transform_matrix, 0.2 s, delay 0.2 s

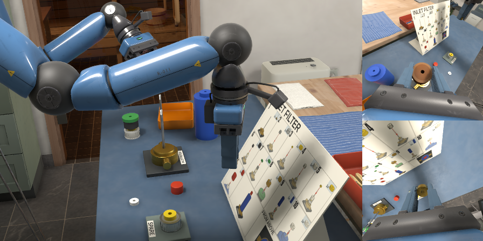R 652 -261 237, 0 0 -100, -25 -97 0, 27. L 530 182 262, 53 -58 -61, -74 -67 0, 45. Base. Camera 527 -1035 695, 4 90 -43, 100 -7 -5
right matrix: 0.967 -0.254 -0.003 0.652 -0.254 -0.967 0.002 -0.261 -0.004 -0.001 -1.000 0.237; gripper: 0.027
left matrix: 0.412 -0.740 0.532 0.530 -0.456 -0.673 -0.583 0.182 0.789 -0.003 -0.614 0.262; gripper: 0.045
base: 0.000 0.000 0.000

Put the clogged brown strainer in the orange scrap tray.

right matrix: 0.967 -0.254 -0.004 0.653 -0.254 -0.967 0.001 -0.260 -0.004 0.000 -1.000 0.237; gripper: 0.019
left matrix: 0.454 -0.672 0.585 0.537 -0.411 -0.741 -0.531 0.270 0.791 0.001 -0.612 0.217; gripper: 0.035
